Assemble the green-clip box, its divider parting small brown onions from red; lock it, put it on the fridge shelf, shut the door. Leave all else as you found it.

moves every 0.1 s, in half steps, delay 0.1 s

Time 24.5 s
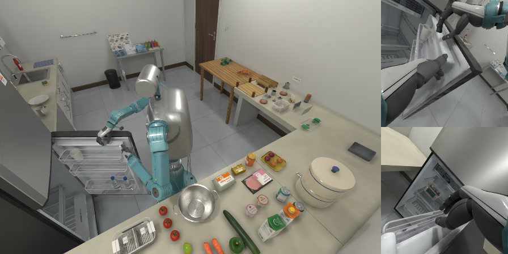C542 R338732464484598488424479439020t515529625i521564625m504564625e382712552 L384745465513530594596473495000t564404580i523419605m505416611e455723369

R510520552500504500500 L490498476488500502500
R512512582500506498500 L484496458480500506500
R514508604502508498500t497493502 L478496444472500508500
R512508614502508498500t496490502e542478602 L474496434466498510500
R510506618502508500500t495489502 L472496428464498510500
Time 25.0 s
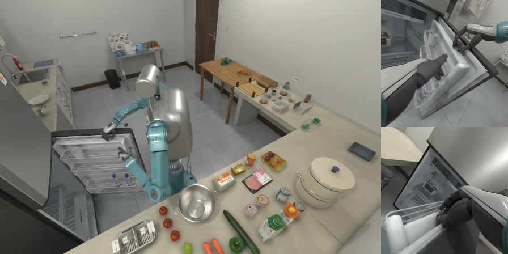C542 R341735482483598488421479442013t518537623i521564625m504564625e390713566 L380745455511546588597476500000t564404580i523419605m505416611e453719365

R506506618500508500500t496487502 L472496428464498510500
R502506616500510498500t497487502 L472496426464498510500
R496506616502510498500t499487503 L472496426462498510500
R492506616502510498500t500487503 L472496428462498510500
R488506616500510498500t501487503 L472496428464498510500
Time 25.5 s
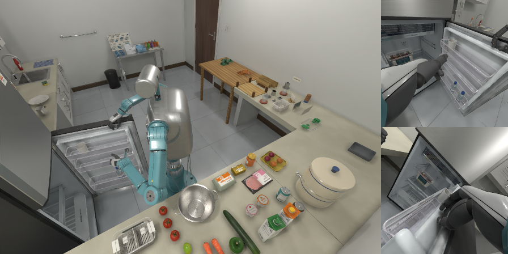C542 R341734512482598489417479449018t513532624i521564625m504564625e404702592 L373745435504573568599487508000t564404580i523419605m505416611e451710356

R482508616500512500500 L472498428464498510500
R474508616500514502500 L472498430462498510500
R468506614498516504500t501489501 L472498430462498510500
R460506612498518506500 L472498430462498510500
R452506610496520508500 L474498430464498510500
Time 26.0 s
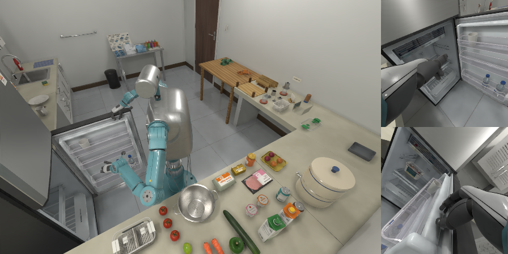C542 R334734541478597490412476459022t513528625i521564625m505565626e417685606 L365745414495591540599500512000t564404580i523419605m505416611e448703351

R446506604496522510500t502492501 L474500430464498510500
R442504600496522512500t503494501 L472500430464498512500
R436504596496522512500m499500500 L472500432464498510500
R432504594498522512500t504496501 L476500440466498508500
R430502586498520510500t503498501 L482500454474500506500
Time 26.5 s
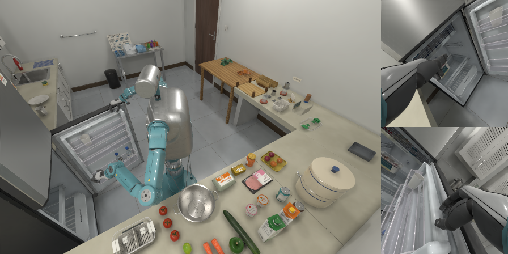C542 R319733567467594492409466476025t515524625i521564625m504564625e420678608 L358745395486599509598513512000t564404580i523419605m505416611e447698349

R430502576498520510500t501505499i500497499m500499499e474524486 L488500470484500506500
R432496566498518512500t499506499i500500499m500501500 L494500484492500504500
R436496558500516510500t499506499i500501500
R438498554500514508500i500502501m500501501
R438498550500514510500
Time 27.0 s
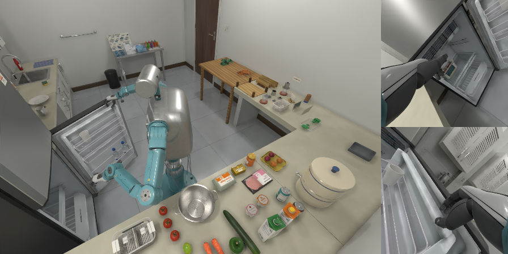C542 R302733585459591496410458490021t516528624i521564625m504565625e413684605 L356745389482598498598518510000t564404580i523419605m505416611e447697349

R442498546500512508500
R448498540500512508500
R452496534500510506500
R456498528500508506500
R460498524500508504500
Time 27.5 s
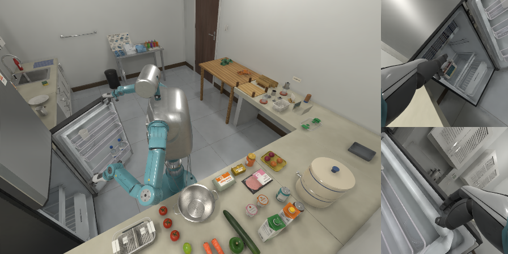C542 R287732596453588500412453500021t516529624i521565626m504565626e403689598 L356745389483598498598518510000t564404580i523419605m505416611e447697349

R464500522500506504500
R468500520502504502500
R470500518502504502500
R472500516
R474500514
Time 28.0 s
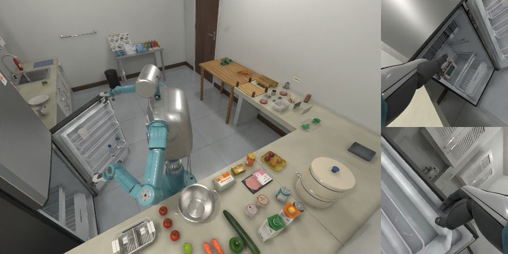C542 R278732601451587502413451503020t516529624i521565626m504564626e394689592 L356745389482598498598518510000t564404580i523419605m505416611e447697349

R474498514
R478498510
R504494500
R534490490
R556490482
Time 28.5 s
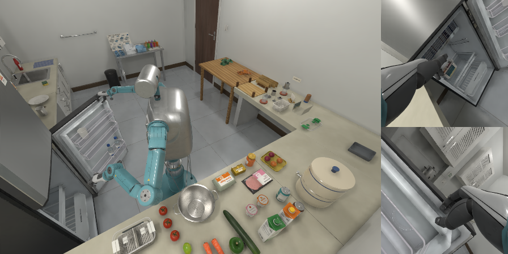C542 R275731603451587503413451503020t516529624i521565626m504564626e388690586 L355745389483598498598518510000t564404580i523419605m505416611e447697349

R562490472
R564490466498498498500
R570494456498498494500
R576502442500496490500
R576512428500494486500
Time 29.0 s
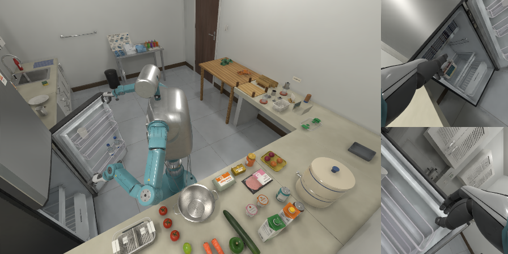C542 R293729594453588502412453502020t516529624i521565626m504564626e406688600 L355745389483598498598518510000t564404580i523419605m505416611e447697349

R574522418500492482500
R572526416500492480500
R570528418500490478500
R570526418498490478500
R570526418498492480500
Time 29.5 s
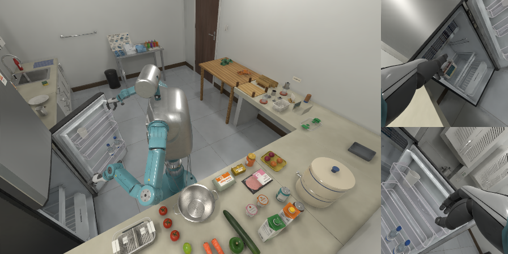C542 R312735573468595500405468496020t516529624i521565626m504564626e415685605 L356745389483598498598518510000t564404580i523419605m505416611e447697349

R568526422500492482500
R560524430500492482500
R546518446500494486500
R530512464500496490500
R516506482
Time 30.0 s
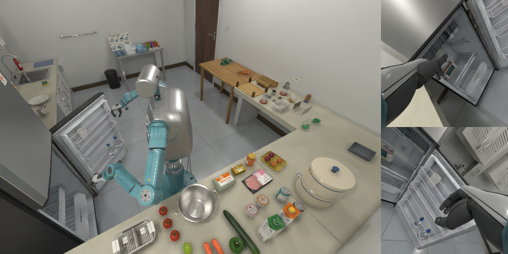C542 R328741555481598499402481490020t516529624i521565626m504564626e417686605 L356745389483598498598518510000t564404580i523419605m505416611e447697349

hold
hold
hold
B500499498
B499497494
B498495488
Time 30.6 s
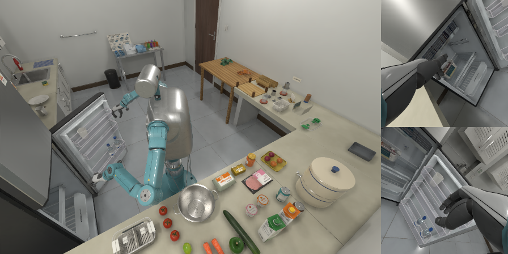C542 R330741554483599499402483490020t516529624i521565626m504564626e417687605 L355745389482598498598518510000t564404580i523419605m505416611e447697349

L500500502 B498492481
B497488475
B496485469
R500502502 B495483464
B495481458
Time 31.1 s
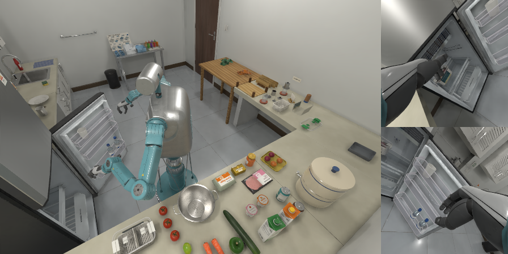C542 R338741572483599500401483499020t516529624i521565626m504564626e428687613 L349745405482598500598518501000t564404580i523419605m505416611e438698355

B494479453
B493476448
B492474443
B491472438
B490470435
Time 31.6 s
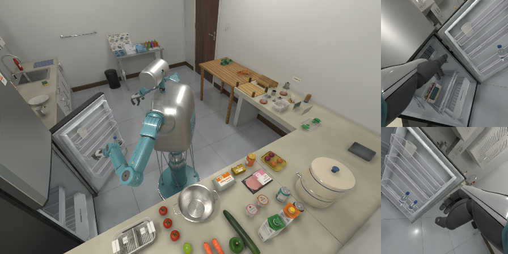C542 R362741607483599503403483518020t516529624i521565626m504564626e457687629 L340745441483598503597517481000t564404580i523419605m505416611e418698374

B490468431
B490467428
B489466424
B488465422
B488464420
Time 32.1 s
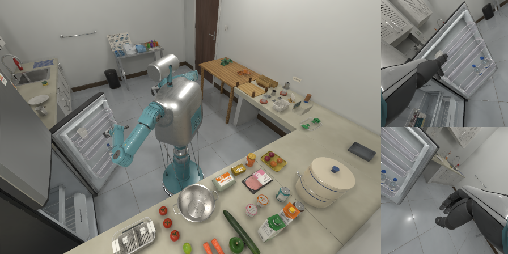C542 R406741646485599508412483544020t516529624i521565626m504564626e502687641 L339745493485598508588517456000t564404580i523419605m505416611e397698406

B488463418
B488462417
B487462417
B487462416
B487462416
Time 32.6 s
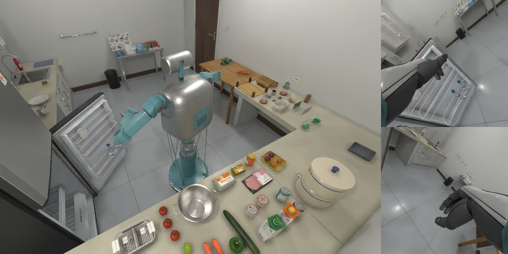C542 R468741674488599512430483569020t516529624i521565626m504564626e557687639 L356745550488598512570517430000t564404580i523419605m505416611e384698448

B488462417
B488463418
B488464419
B488464421
B489465424
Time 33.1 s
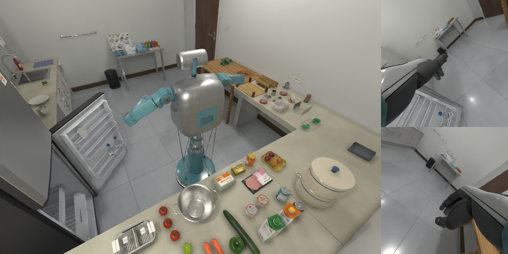C542 R535741681492599515455483588020t516529624i521565626m504564626e609687620 L390745598492598515544517412000t564404580i523419605m505416611e385698494

B489467427
B490468430
B491470434
B491472438
B492473442
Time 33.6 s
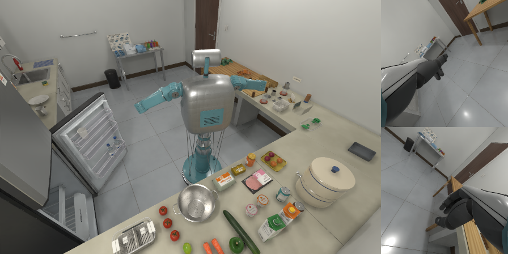C542 R592741670497599517481483597020t516529624i521565626m504564626e648687591 L430745629496598517519517403000t564404580i523419605m505416611e397698531

B493475447
B493478452
B494480457
B495483462
B496486467
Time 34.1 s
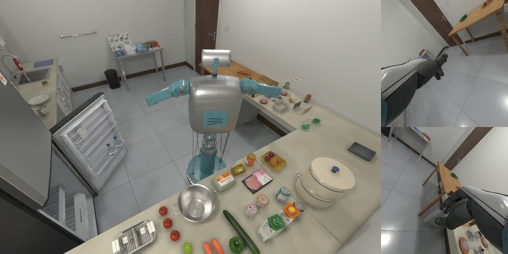C542 R629741654500599517499483599020t516529624i521565626m504564626e670687564 L463745644500598517500517402000t564404580i523419605m505416611e412698555

B497488473
B498490480
B498493486
B499496492
hold
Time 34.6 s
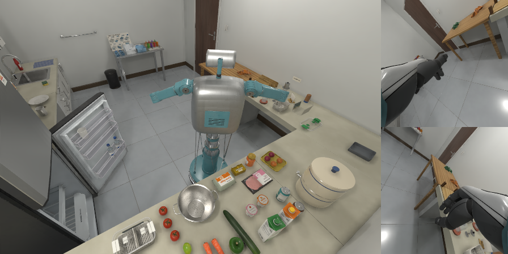C542 R644741644501599517507483598020t516529624i521565626m504564626e679687550 L478745649501598517492518402000t564404580i523419605m505416611e421698565

B502500496
B505500490
B508500483
B511500477
B513499472
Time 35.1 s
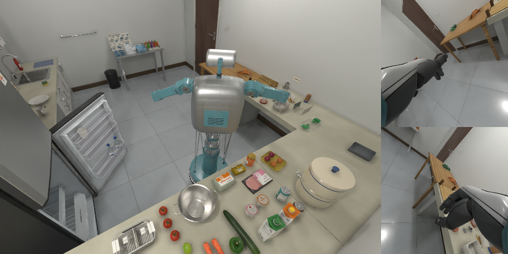C542 R649741643502599517511483598020t516529624i521565626m504564626e679687548 L482745654502598518488518402000t564404580i523419605m505416611e423698571

B516499466
B518498460
B521498455
B524498451
B526498446
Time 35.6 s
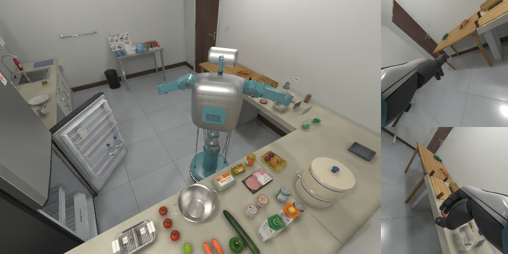C542 R666741636505599517526483595020t516529624i521565626m504564626e682687538 L503745672505598517474518405000t564404580i523419605m505416611e431698597

B527498441
B529497436
B531497433
B533497430
B535496426
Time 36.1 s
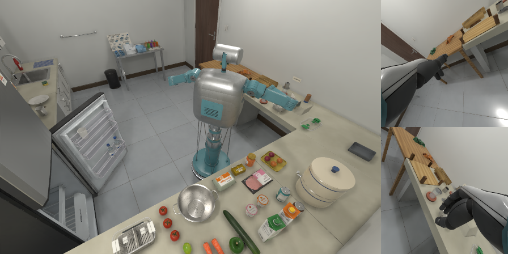C542 R691741621508599515547483586020t516529624i521565626m504564626e683687522 L541745694508598515452517414000t564404580i523419605m505416611e452698637

B536496423
B537496421
B538496420
B538496418
B539495417
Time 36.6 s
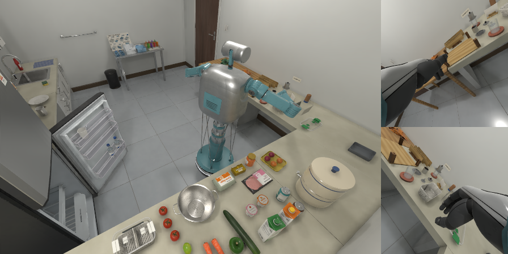C542 R716741593513599512571483568020t516529624i521565626m504564626e679687502 L594745708513598512429517432000t564404580i523419605m505416611e492698680

B539495416
B539495416
B539496416
B539496417
B539496418
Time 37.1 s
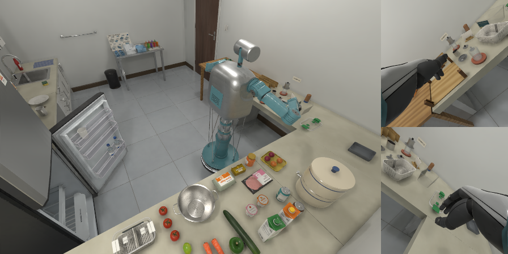C542 R732741557516599507589483542020t516529624i521565626m504564626e668687482 L654745704516598507411517458000t564404580i523419605m505416611e548698710

B538496419
B536496421
B535496424
B534496427
B533496430
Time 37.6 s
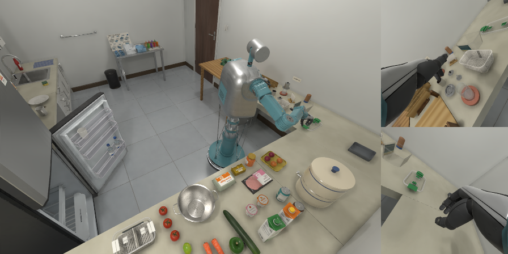C542 R736741520517599502598483513020t516529624i521565626m504564626e652687467 L705745684517598502402517487000t564404580i523419605m505416611e607698721

B531497433
B529498437
B528498442
B526498447
B523498451
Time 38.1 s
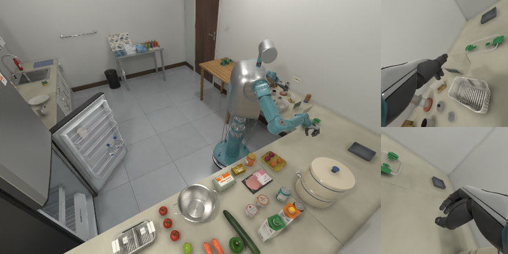C542 R731741490517599498598483489020t516529624i521565626m504564626e637687459 L741745657517598498402517511000t564404580i523419605m505416611e656698717

B520498456
B518498461
B516499467
B513499473
B510500478
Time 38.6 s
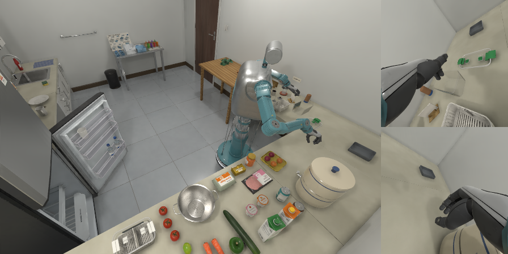C542 R725741472516599495595483475020t516529624i521565626m504564626e626687456 L760745636517598496405517526000t564404580i523419605m505416611e687698707

B507500484
B504500490
hold
hold
hold
